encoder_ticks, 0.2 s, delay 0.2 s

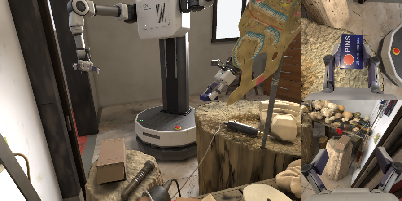R joints 96 13 98 112 -84 -19, 585 -147 305, 56 83 -9, 81 -51 29, 96. L joints 95 63 111 94 -38 -28, 342 404 151, 50 -49 -71, -70 -71 0, 44. Torso joints 517. Camera 1148 625 383, -79 -55 -29, -55 83 -7
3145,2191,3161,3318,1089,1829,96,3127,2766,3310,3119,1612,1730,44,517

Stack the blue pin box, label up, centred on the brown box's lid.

3145,2191,3161,3319,1090,1829,96,3164,2802,3326,3097,1656,1729,42,517
